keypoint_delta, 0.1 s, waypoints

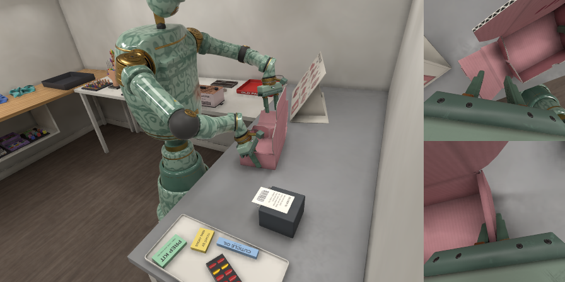R 116 651 838, 40 90 -18, -40 -1 -92, 9. L 225 537 1108, 5 97 -22, -90 -5 -43, 44. Base. Camera 671, -7 52 85, 99 13 0

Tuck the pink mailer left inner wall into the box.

R500502500499499494503499502 L516492524515489470483503498 B500500500
